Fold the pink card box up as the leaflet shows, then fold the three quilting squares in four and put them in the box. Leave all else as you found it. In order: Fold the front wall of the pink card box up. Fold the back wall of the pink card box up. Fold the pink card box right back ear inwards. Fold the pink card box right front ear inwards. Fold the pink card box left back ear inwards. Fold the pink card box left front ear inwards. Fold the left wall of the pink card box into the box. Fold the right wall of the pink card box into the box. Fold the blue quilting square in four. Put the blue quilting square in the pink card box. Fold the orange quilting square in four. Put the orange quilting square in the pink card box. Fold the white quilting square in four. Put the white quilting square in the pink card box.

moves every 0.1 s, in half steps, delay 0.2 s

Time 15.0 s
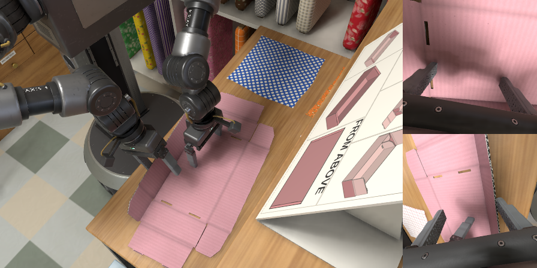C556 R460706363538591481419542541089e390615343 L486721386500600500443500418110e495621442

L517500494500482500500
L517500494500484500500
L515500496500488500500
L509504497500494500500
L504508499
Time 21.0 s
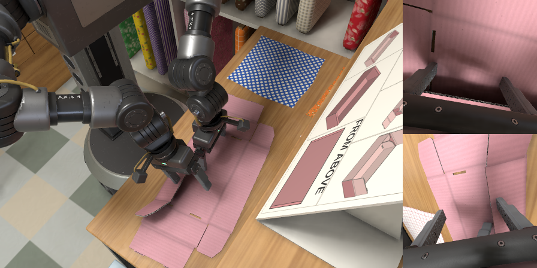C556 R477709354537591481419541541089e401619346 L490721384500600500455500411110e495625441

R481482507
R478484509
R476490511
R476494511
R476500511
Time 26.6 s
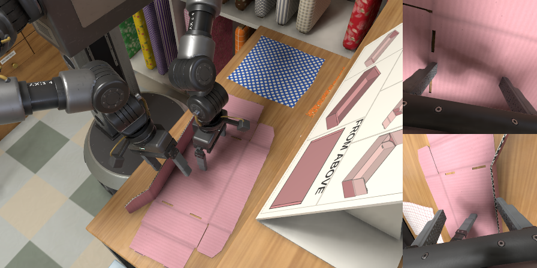C556 R467700359536592482418540541089e393611345 L490721384500600500455500411110e495624441

R526498486508500515500
R535506481508500517500
R542508478508500517500
R548510477509500520500
R550510475509500520500
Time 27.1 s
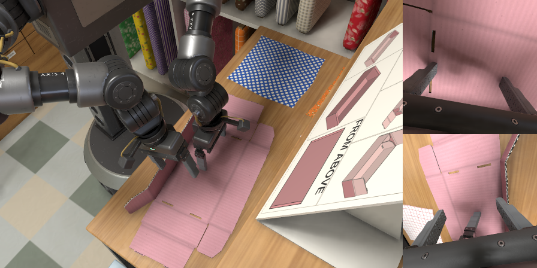C556 R472698356525596487414528543089e403609349 L490721384500600500455500411110e495624441

R553516474509500518500
R557524470509500518500
R559536468509500518500
R561544469508500517500
R555548470506500515500
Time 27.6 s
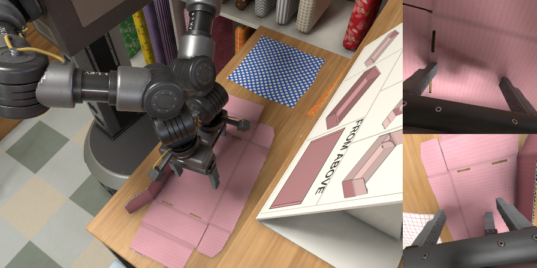C556 R484701350510599496411511544089e422613358 L490721384500600500455500411110e495624441

R546544475504500513500
R533540481503500509500
R524536485501500504500
R518534489501500504500
R516534490
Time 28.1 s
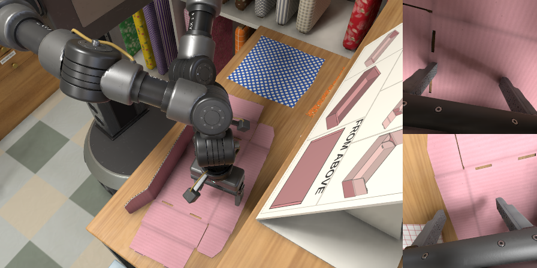C556 R495711345499600501410499544089e442627374 L490721384500600500455500411110e495624441

R515532492
R511528492500502502500
R507524493
R507520497
hold
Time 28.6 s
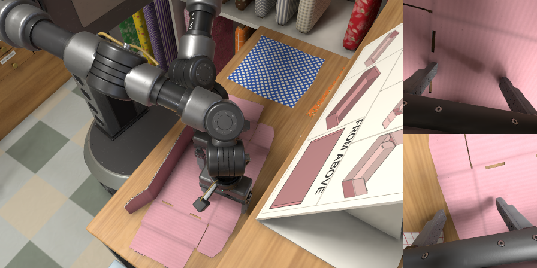C556 R498718344497600501411497545089e448637382 L490721384500600500455500411110e495624441

hold
R503504496
hold
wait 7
R500504498 L500502498500500500500
R498504502 L498502502 B503500500
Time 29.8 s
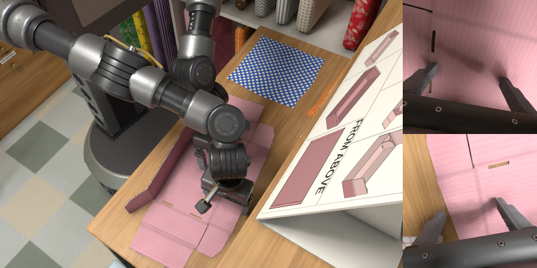C556 R498719344497600501411497545089e449638382 L490721384500600500455500411110e495624441

R493502507 L493504507 B506500500
R486500514 L488504514 B509500500
R481502517 L483504518 B511500500
R479500519 L479504519 B513500500
R479500521 L477504521 B515500499
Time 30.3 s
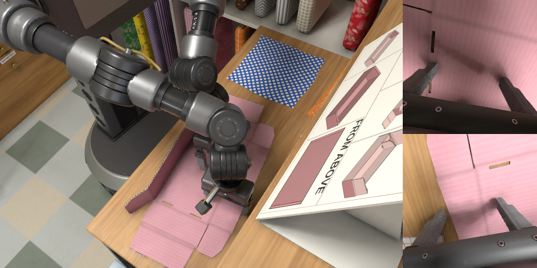C556 R498719344497600501411497545089e448634375 L491721384500600500455500411110e499623440

R474500522 L474504522 B516500499
R475502520 L474504522 B515500499
R477502521 L477504521 B514500500
R481500521 L479504519 B513500500
R483500518 L481504517 B511500500
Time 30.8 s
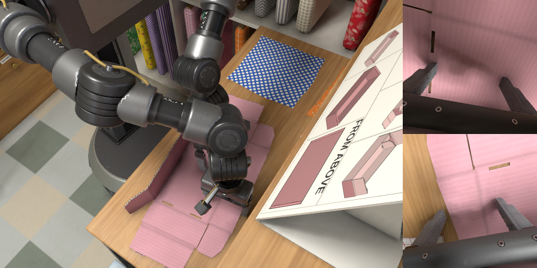C556 R498719343497600501411497545089e444629360 L491721384500600500455500411110e507621436

R486500512 L486504514 B509500499
R491500509 L489504508 B506500500
R499500506 L495504505 B503500500
R505502507500498500500 L501504504500500500500 B501500498
R506502511 L502504510500498500500 B503500493
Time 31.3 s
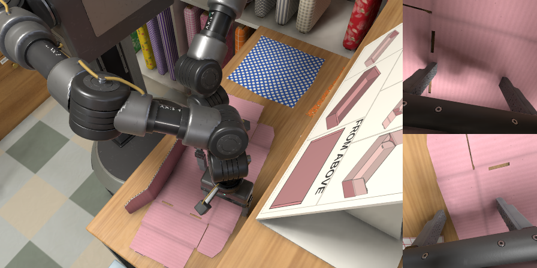C556 R498719343497600501411497545089e444628354 L491721384500600500455500411110e511620434

R504502515500498500500 L502504514 B505500489
R503500519500498500500 L497504518500498500500 B508500485
R505502523502496500500 L499504522500498500500 B509500482
R510500530500494500500 L500504528500496500500 B510500479
R513502534500494500500 L503504533500494500500 B511500478
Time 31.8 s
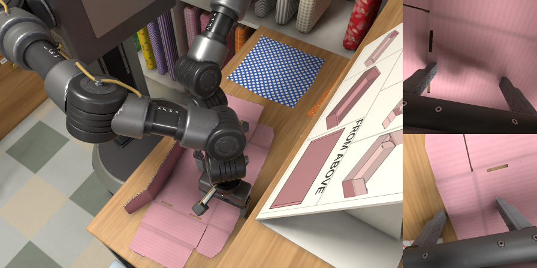C556 R496719342497600501412497547089e441628351 L489721383500600500453500412110e514619430

R518500539500492500500e518492517 L507504537500492500500 B511500478
R523500538500492500500 L511504536500492500500 B510500479
R527500538500492500500 L513504534500492502500 B509500481
R527498534500492500500 L513504532500492500500 B508500484
R526500528500494500500 L514504526500492500500 B506500489
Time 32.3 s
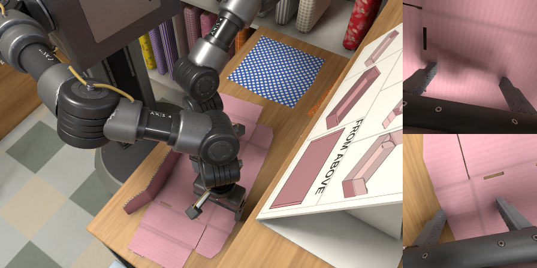C556 R494719341497600501412497548089e440627349 L487721382500600500452500412110e520618422

R525500524500494500500 L517504523500494500500 B504500493
R524500518500494500500 L519504519500494500500
R522500513 L518504515500496500500
R517500511500496500500 L515504510500496500500
R509500505
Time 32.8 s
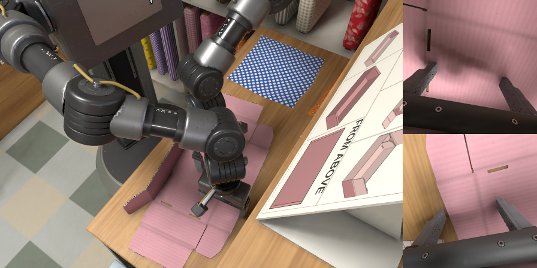C556 R498719343497600501411497545089e443628352 L490721383500600500454500411110e525617421

R504500503 L506504503
hold
hold
hold
R500502498
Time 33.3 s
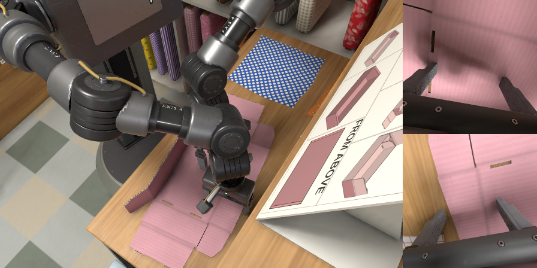C556 R499719344497600501410497544089e444628353 L491721384500600500455500411110e526617422

hold
hold
R500502500 L500504500
R500504500 L500508500
R498508500 L500512500
R498510500502500502500 L500516500
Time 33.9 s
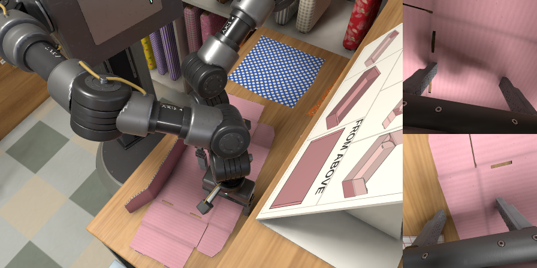C556 R499720344497600501410497544089e445628353 L491721384500600500455500411110e526617421

R498512498 L500520500
R500512498 L500522500
R498510498
hold
R498506500
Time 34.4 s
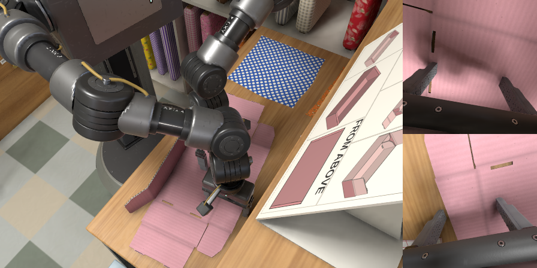C556 R498721344496600502411496544089e445630354 L491721384500600500455500410110e526617421

R496506499
R494504501
R490504502
R490504502
hold
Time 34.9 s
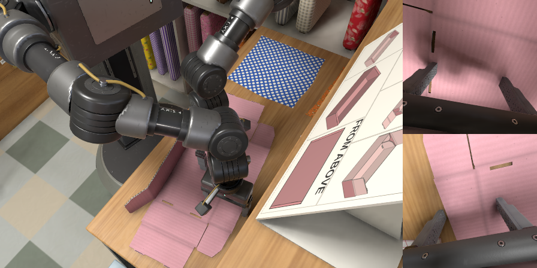C556 R497722344497600501410497544089e443629352 L491721384500600500455500410110e526617421

R496504501
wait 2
R496500501
R496498499503500505500
R496494499
R498492500503500505500
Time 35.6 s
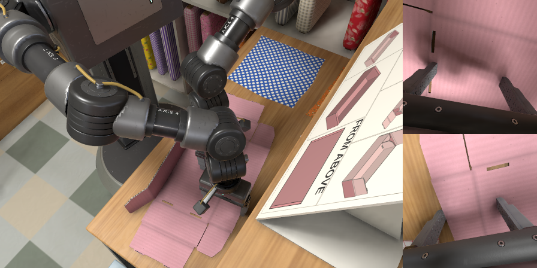C556 R497721344496600502411496545090e443629352 L491721384500600500455500411110e526617421

R498490502503500507500
R498488502503500509500
R496486501505500509500
R496484501504500511500
R494482501506500511500
